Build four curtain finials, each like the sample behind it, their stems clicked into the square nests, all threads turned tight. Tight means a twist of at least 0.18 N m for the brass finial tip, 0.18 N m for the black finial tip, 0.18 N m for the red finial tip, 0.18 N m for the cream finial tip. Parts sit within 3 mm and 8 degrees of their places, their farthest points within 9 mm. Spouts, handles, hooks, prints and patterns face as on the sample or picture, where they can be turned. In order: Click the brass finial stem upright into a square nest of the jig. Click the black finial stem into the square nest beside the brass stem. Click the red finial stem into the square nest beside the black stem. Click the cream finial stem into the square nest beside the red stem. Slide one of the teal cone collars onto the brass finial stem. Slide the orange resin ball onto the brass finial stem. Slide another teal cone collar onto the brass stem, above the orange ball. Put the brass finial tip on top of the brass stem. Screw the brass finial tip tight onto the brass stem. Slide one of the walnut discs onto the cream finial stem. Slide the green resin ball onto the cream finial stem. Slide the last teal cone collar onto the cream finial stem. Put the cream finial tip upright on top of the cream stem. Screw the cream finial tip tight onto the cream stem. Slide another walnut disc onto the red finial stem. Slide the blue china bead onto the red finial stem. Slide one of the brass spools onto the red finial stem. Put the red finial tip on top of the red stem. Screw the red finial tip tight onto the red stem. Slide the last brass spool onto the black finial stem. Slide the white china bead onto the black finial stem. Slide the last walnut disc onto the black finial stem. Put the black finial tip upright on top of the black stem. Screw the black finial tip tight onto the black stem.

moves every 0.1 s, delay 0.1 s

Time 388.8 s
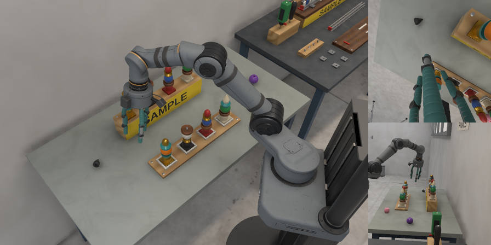C549 R448752453487596475465519592068e511671457

R457528492494515502500
R457529492494515503500
R458529493494515503500
R460527493495514503500
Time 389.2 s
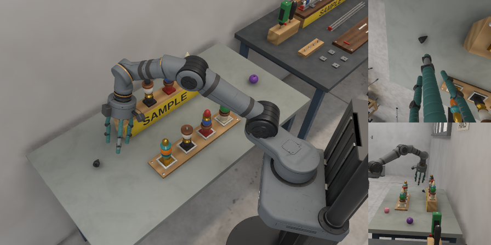C549 R430764449480593470486528595068e499685457

R464525493495513502500
R473519495497510502500
R486510499499505502500
hold
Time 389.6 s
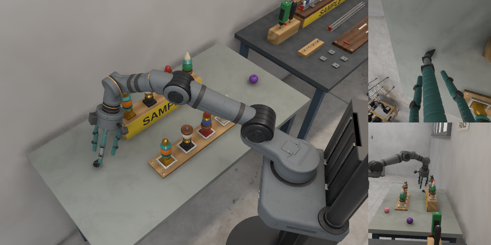C549 R416773446473591468501534594068e492695455

hold
hold
hold
R500500499
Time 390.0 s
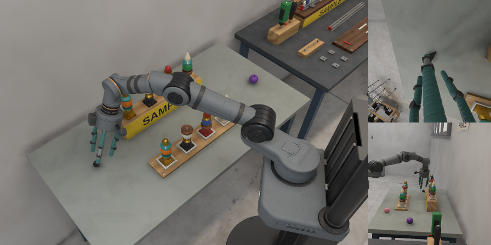C549 R416773447472591468501534594068e492695455

hold
hold
hold
R490503496500499500476
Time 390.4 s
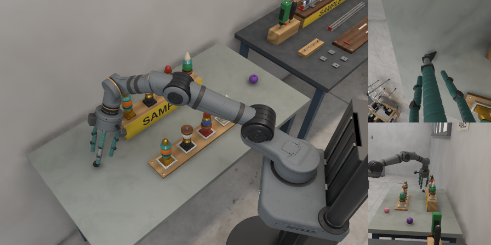C549 R416773447472591468501534594068e492695455

R482506492
R483514491
R490520494
R496522497
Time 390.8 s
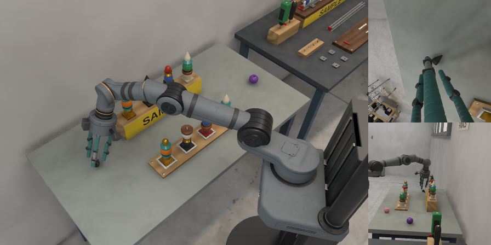C549 R410778443473591468501534594049e487703452

R497521499
R498516498
R499509499
hold
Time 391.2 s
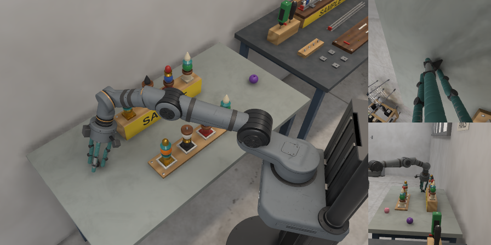C549 R410785443472591468501534594044e486708451

R499503500
hold
hold
R499503500500500500486
hold
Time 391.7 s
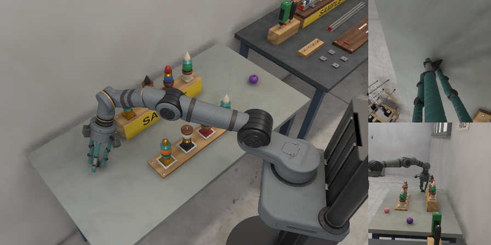C549 R410785443473591468501534594044e486709451

hold
hold
hold
hold
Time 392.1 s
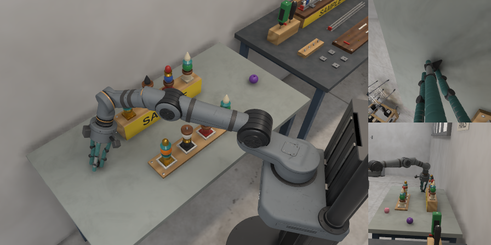C549 R409786443473591468501534594031e485709451

R503495500499501500500
R509484500499504499500
R522477501499507498500e521461508
R539480502498510496500
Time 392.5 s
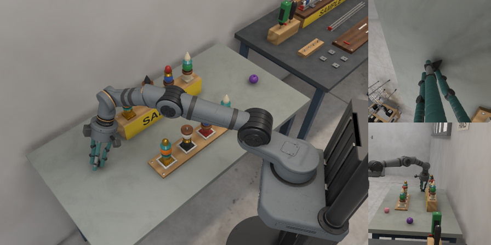C549 R411783443472591468504534594031e487704452

R551484503498513495500
R554486503498514495500
R554488504497514494500
R553492511497514493500
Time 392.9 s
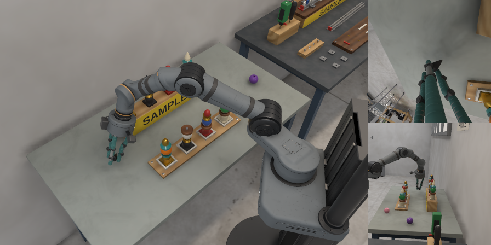C549 R434775444471592472525536590031e508679456

R550498521497514493500
R544505531497515493500
R537510538497515493500
R531515543497514494500
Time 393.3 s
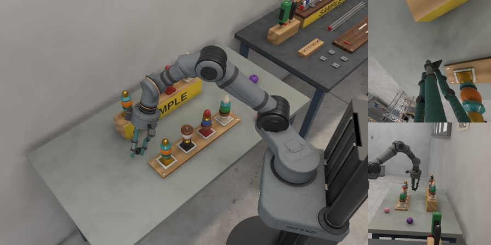C549 R454775455473593474548536580031e520671463

R525518541498513495500
R520520532498511495500
R513518520499508496500
R505513509500504498500
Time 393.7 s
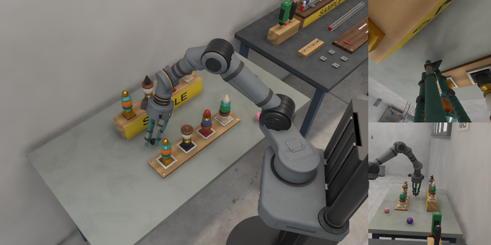C549 R464783470475594475564535568031e523675472

R501508502
R500504500
R500502500498500502500
R501501500492500507500
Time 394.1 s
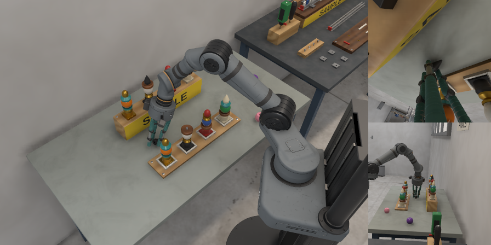C549 R465786472475594476566535567031e523676473

R502501501488500511500
R502501502487500513500e524520523
R502500502487500514500
R502500502487500514500
